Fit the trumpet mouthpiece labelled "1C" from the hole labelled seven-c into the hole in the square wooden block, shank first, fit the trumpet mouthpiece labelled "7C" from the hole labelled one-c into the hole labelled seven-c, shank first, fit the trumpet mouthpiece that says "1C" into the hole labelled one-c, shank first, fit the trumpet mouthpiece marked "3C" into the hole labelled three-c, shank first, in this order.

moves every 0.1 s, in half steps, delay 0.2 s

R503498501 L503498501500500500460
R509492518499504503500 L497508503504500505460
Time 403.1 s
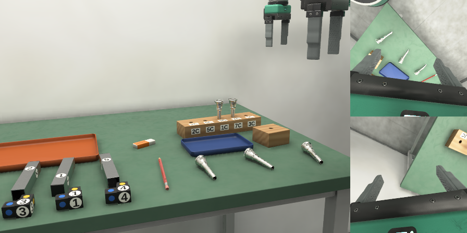C515 R585524554500600500437500422110e672483586 L569522420500600500436500423110e616455339

R517486543498508505500 L487522505510500513460
R522482556498510505500 L478536511514500520461
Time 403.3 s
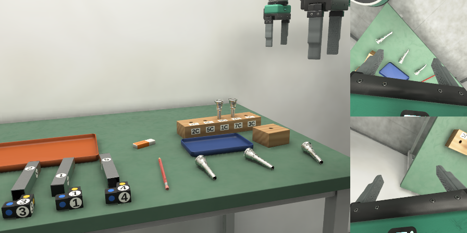C515 R585524554500600500437500422110e672483586 L568523420500600501436500423089e616455339

R521482552498510505500 L473546513519500525500
R514488535 L466552529521496526500
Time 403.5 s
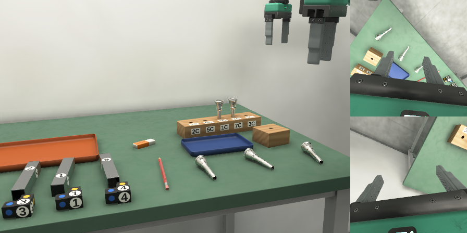C515 R587523558499600499435499424110e675483589 L567525420496600504436500423060e616457338

R508494514 L459552549520490524500
L463542564515486516500
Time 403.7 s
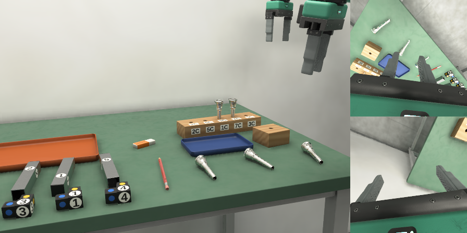C515 R589521565496600498432496427110e678482592 L563532422485598512436500423039e618459336

L473524571507484506500
L481510572502484499500
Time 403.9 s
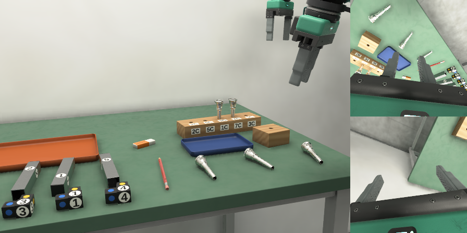C515 R590521565496600498432496427110e679482593 L560536427478596517439500421039e614462337

L489504558499486498500e408684533
L494502539499488498500e428708540
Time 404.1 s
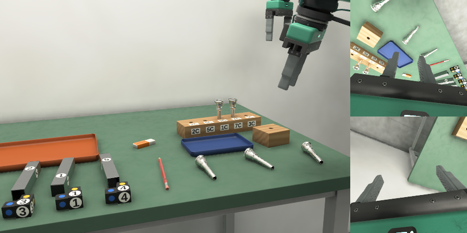C515 R589521565497600498432496427110e679482593 L556539437475595518445502417039e605470339

R504496499500502500500 L495500526501490497500e451684550
L498498527499492496500e457638560
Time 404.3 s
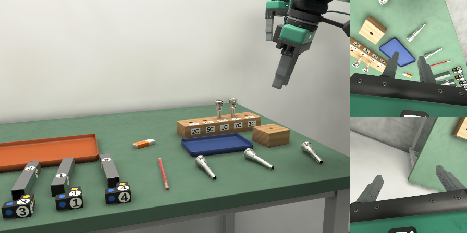C515 R589521566497600498432496427110e679482593 L554540442475595517449502414039e595488342

L499500529497492497500
R503502501 L497498531497494497500
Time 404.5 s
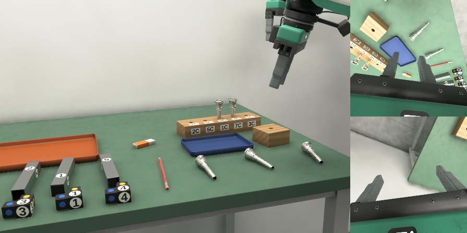C515 R589520565497600498431497428110e679482593 L554540445476596517453504412039e590507347

L497500536499492496500
L491500558499484492500e453550586
